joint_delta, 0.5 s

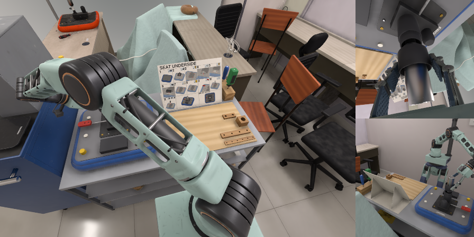R joints -41 56 15 63 -54 76 115, 579 356 246, 46 -45 -77, 70 71 0, 70. Torso joints 390. Base. Camera -7 118 770, 61 -14 -78, -23 -97 0

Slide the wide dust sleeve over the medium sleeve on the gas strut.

R498540492506488464533492 B500500500
